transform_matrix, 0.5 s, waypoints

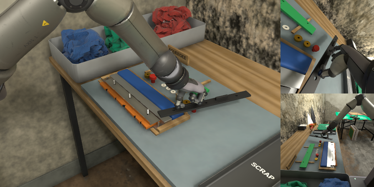R 562 -279 78, 2 1 -100, 97 -26 1, 23, tips 13 15 91, 14 63 92, 6 38 53, -8 36 47. Base. Camera 85 -756 582, 44 69 -57, 83 -55 -3
matrix: 0.256 0.966 0.015 0.562 0.967 -0.257 0.006 -0.279 0.010 0.013 -1.000 0.078; gripper: 0.023; thumb: 0.013 0.015 0.091; index: 0.014 0.063 0.092; middle: 0.006 0.038 0.053; ring: -0.008 0.036 0.047
base: 0.000 0.000 0.000

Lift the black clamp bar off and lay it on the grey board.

matrix: 0.006 1.000 0.025 0.580 1.000 -0.006 0.007 -0.324 0.007 0.025 -1.000 0.030; gripper: 0.008; thumb: 0.014 0.031 0.086; index: 0.016 0.046 0.085
